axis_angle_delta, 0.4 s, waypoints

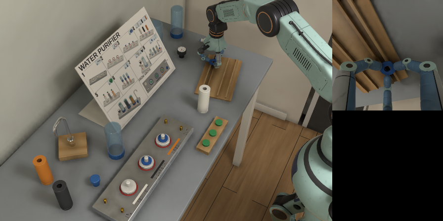R 555 -344 20, 0 0 -100, 69 -72 0, 29, tips 0 -23 132, 20 11 132, -19 11 132. Base. Camera 83 899 1189, 33 -58 -75, -87 -49 0

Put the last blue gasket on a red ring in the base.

position: 0.0 0.4 1.3; rotation: 0.00 0.01 1.00 1.0; gripper: 2.5; thumb: 0.0 0.2 -0.1; index: -0.2 -0.1 -0.1; middle: 0.3 -0.1 -0.1
base: 0.0 0.0 0.0
